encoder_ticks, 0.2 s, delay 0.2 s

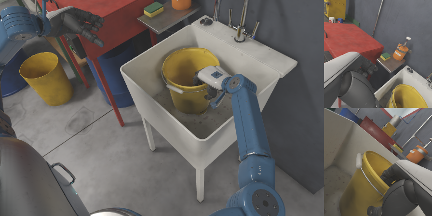R joints 73 15 -78 63 114 -45 -55, 847 159 758, 7 34 -94, 11 93 35, 49, tips 22 29 176, 30 100 178, 6 100 178, -18 100 172, -39 107 155. L joints 8 75 32 143 63 -95 119, 563 439 1105, 65 -42 -63, -48 -87 8, 136, tips 21 15 175, 30 -148 177, 6 -149 178, -18 -150 173, -40 -147 146. Torso joints 195. Camera 284 -354 1630, 32 52 -79, 76 -64 -10
2877,2215,1166,2769,3342,1532,1423,49,22,29,176,30,100,178,6,100,178,-18,100,172,-39,107,155,2135,2905,2411,3675,2760,965,3398,136,21,15,175,30,-148,177,6,-149,178,-18,-150,173,-40,-147,146,195

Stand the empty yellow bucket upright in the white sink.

2901,2233,1164,2797,3354,1527,1445,83,21,11,176,30,117,178,6,117,178,-18,118,173,-39,124,155,2136,2906,2411,3675,2760,965,3398,136,21,15,175,30,-148,177,6,-149,178,-18,-150,173,-40,-147,146,195
